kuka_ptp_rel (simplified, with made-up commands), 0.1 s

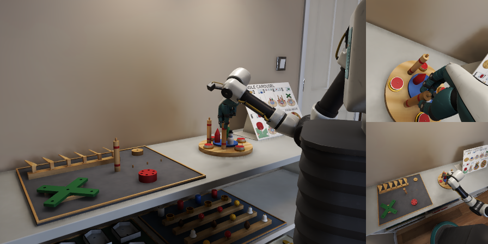R joints 19 17 105 -13 -99 49, 477 -397 946, 1 0 -100, 57 -82 1, 12, tips 14 33 124, 24 60 126, 6 60 125, -10 42 56, -22 42 51. Torso joints 377. Base. Camera 127 765 1205, 41 -89 -20, -91 -42 0

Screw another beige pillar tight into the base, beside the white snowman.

PTP_REL {A1 -2.02, A2 1.40, A3 2.96, A4 3.20, A5 2.30, A6 -4.42}
GRIP(0.0)
SET_thumb({thumb_x -0.1, thumb_y -4.1, thumb_z 0.0})
SET_index({index_x 1.0, index_y 2.9, index_z 0.0})
SET_middle({middle_x 0.1, middle_y 3.3, middle_z 0.8})
